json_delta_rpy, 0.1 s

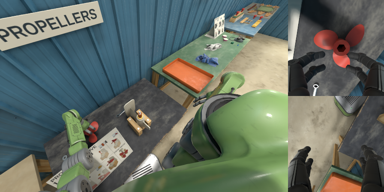R 246 -564 338, 0 0 -100, 67 74 0, 126, tips 18 -74 147, 18 74 147, -18 74 147, -18 -74 147. L 530 285 97, 0 0 -100, 76 65 0, 51, tips 18 34 133, 18 -33 133, -18 -34 133, -18 33 133. Base. Camera 100 -31 936, 54 -24 -81, -40 -92 0

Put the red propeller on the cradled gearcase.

{"left": {"position": {"x": 1.4, "y": 6.6, "z": -4.4}}}
